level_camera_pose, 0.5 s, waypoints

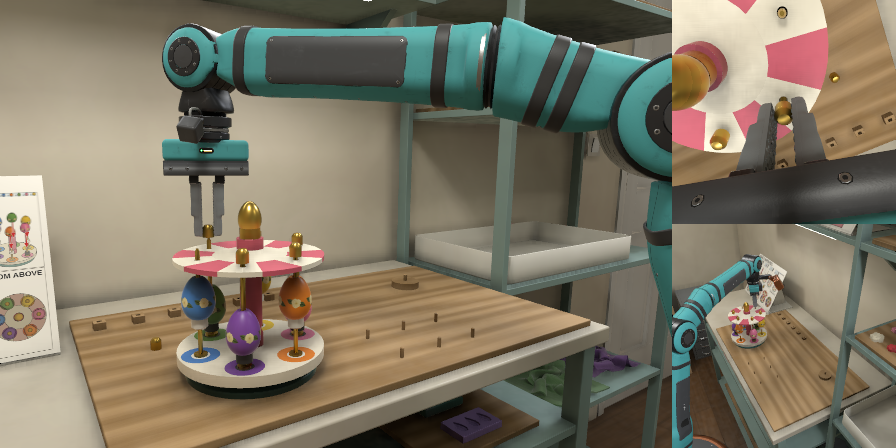R -179 114 686, -1 100 0, -96 -1 -26, 15. Base. Camera 318, 0 16 99, 100 -1 0
R455528421499600500404499474015 B500500500

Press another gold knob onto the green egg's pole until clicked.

R456532421499600500404499474000
